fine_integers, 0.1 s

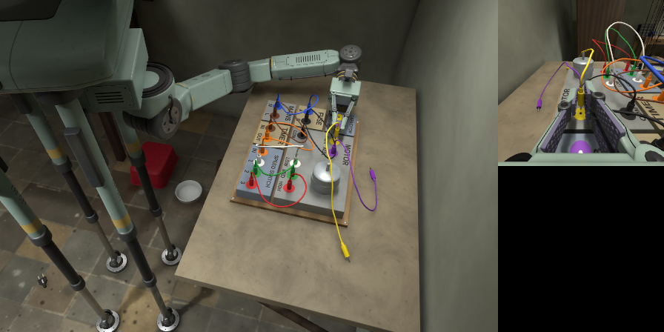R 718 23 99, -33 -92 -23, -94 34 0, 11. Base. Camera 405 -749 845, 5 65 -76, 100 -8 0
71770,2288,9950,10834,-15468,8599,1073,0,0,0

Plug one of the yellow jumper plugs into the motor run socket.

71749,2288,9883,10827,-15460,8593,0,-3,2,0
